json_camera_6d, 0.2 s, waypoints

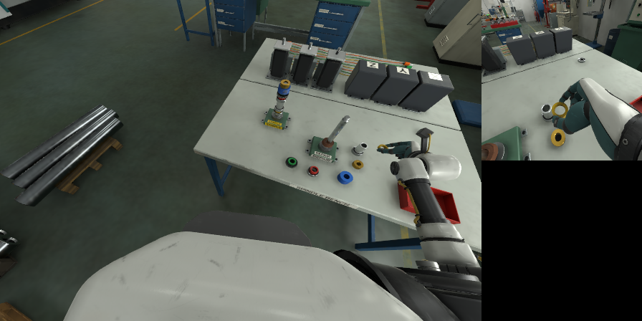R 606 -53 674, -28 -11 95, 90 -37 22, 19, tips 15 23 124, 15 70 125, 7 45 63, -10 43 56, -22 42 51. Base. Camera 698, 0 -51 -86
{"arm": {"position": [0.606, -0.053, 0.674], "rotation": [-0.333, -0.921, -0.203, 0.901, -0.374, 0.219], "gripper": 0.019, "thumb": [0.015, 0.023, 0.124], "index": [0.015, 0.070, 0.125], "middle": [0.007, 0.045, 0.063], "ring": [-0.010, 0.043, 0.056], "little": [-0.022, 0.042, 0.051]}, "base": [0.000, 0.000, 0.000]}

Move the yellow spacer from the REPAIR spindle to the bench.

{"arm": {"position": [0.636, -0.018, 0.708], "rotation": [-0.271, -0.944, -0.190, 0.935, -0.304, 0.179], "gripper": 0.004, "thumb": [0.016, 0.040, 0.120], "index": [0.017, 0.054, 0.121], "middle": [0.007, 0.045, 0.063], "ring": [-0.010, 0.043, 0.056], "little": [-0.022, 0.042, 0.050]}, "base": [0.000, 0.000, 0.000]}
